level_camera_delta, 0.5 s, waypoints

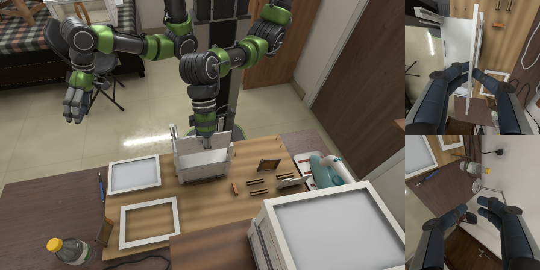R -388 496 437, -19 60 -77, 13 -77 -63, 17, tips 0 -18 145, 12 16 146, -12 16 147. L -3 549 389, -3 99 12, 20 12 -97, 0, tips 0 6 144, 12 -8 146, -12 -8 146. Base. Camera 842, -1 80 60, 100 1 0

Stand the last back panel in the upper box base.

R500500500t500500500i500500500m500500500 L500570500500500500500t500473483i500530481m500530481 B500500500
